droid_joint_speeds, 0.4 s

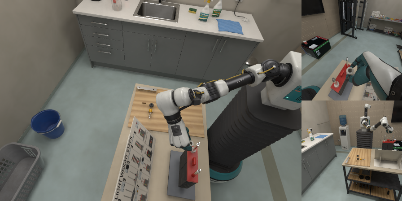R joints 61 52 62 79 -109 -8, 497 -486 416, -16 50 -85, 96 29 -1, 10, tips 15 28 124, 15 62 125, 7 45 62, -10 42 56, -22 42 51. Torso joints 410. Base. Camera 800 -607 1048, -58 -13 -80, -31 95 7

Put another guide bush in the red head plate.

[0.00, 0.01, 0.00, 0.01, 0.00, 0.00, 1.00, 0.000, 0.000, 0.000, 0.000, 0.000, 0.000, 0.000, 0.000, 0.000, 0.000, 0.000, 0.000, 0.000, 0.000, 0.000, 0.000, 0.050, 0.004, 0.324]
